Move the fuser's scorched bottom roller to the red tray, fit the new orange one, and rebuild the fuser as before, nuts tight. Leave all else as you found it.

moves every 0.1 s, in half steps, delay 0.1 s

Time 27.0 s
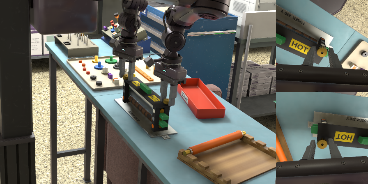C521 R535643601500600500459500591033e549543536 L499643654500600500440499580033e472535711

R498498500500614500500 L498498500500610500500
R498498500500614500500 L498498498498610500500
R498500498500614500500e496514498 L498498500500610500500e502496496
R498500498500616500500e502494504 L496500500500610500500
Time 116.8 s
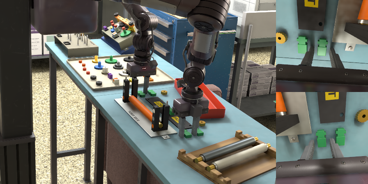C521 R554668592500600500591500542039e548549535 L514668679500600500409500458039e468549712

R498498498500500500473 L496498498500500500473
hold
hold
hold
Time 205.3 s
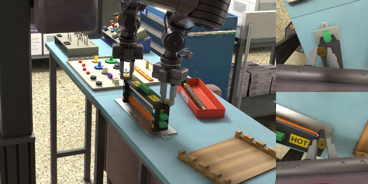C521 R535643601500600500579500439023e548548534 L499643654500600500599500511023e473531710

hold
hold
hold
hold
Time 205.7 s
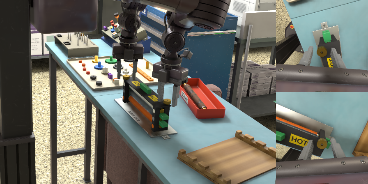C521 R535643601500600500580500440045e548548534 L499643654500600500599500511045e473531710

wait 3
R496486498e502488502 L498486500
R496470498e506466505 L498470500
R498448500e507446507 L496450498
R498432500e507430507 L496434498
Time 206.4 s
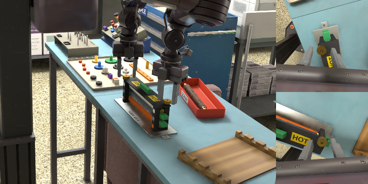C521 R535639601500600500580500440045e549541534 L499639654500600500599500511045e472527711

R496428500 L498428500
R496432500e498438502 L496430500
R498446500e497438506 L498446500
R498464498e498462502 L498466500
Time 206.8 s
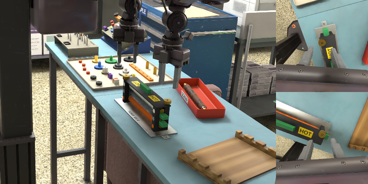C521 R535625601500600500580500439045e549530534 L499625654500600500599500511045e468521712

R498484498 L498484500
L498496498
hold
hold
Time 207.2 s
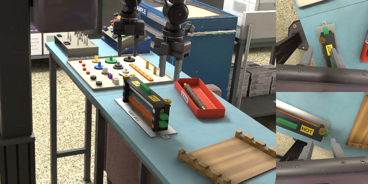C521 R535621601499600500580500439045e549525534 L499621654500600499599500511045e467518712

hold
hold
hold
R498498500
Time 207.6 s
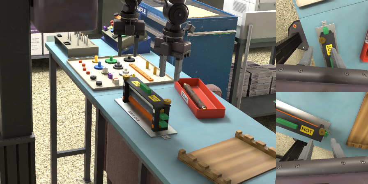C521 R535621601500600500580500440045e549525534 L499621654500600500599500511045e467518712

hold
hold
hold
hold
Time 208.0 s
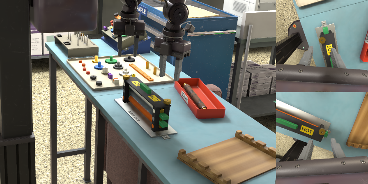C521 R535621601499600500580500439045e549525534 L499621654500600500599500511045e467518712

done
